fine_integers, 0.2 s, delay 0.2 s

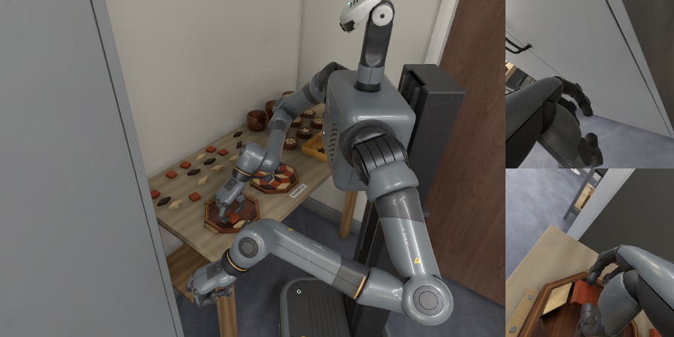R 424 11 35, 1 1 -100, 76 65 1, 16, tips 17 24 108, 26 67 110, 6 45 63, -13 42 57. L 446 364 106, 0 1 -100, -98 -18 -1, 13, tips 17 -26 108, 26 -67 109, 6 -44 74, -13 -40 67. Base. Camera 331 872 868, 2 -80 -59, -100 -1 -1
42396,1090,3492,13157,28515,217,1554,1674,2406,10800,2580,6723,10956,560,4496,6304,-1349,4225,5706,44593,36382,10565,-24037,20060,56,1290,1729,-2602,10772,2579,-6702,10921,560,-4383,7449,-1308,-3997,6661,0,0,0

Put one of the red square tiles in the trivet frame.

42437,1202,2145,13286,28364,207,42,1759,3128,10545,2482,5983,10643,560,4498,6295,-1333,4189,5727,44592,36378,10565,-24037,20059,56,1295,1724,-2611,10771,2532,-6713,10916,560,-4384,7460,-1314,-3996,6672,1,0,-2
